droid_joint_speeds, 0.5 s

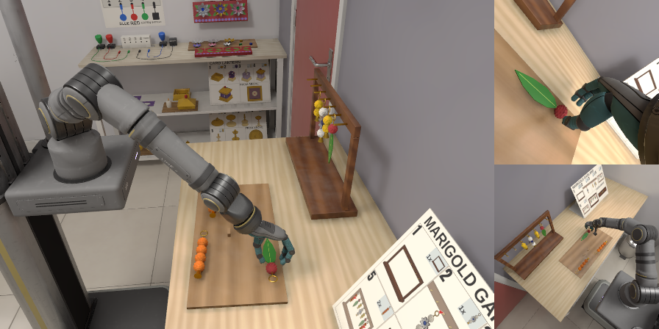R joints 55 55 26 85 -2 11 -44, 540 -290 56, 0 -12 -99, 100 -4 1, 32, tips 12 17 104, 18 62 105, 3 62 105. Torso joints 588. Base. Camera 449 -884 703, 6 84 -55, 100 -8 -2

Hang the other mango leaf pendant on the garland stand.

[-0.01, 0.15, -0.01, -0.06, -0.02, -0.07, -0.03, 0.50, 0.001, -0.004, 0.000, -0.001, 0.006, 0.000, 0.001, 0.006, 0.000, 0.000, 0.000, 0.000, 0.000]
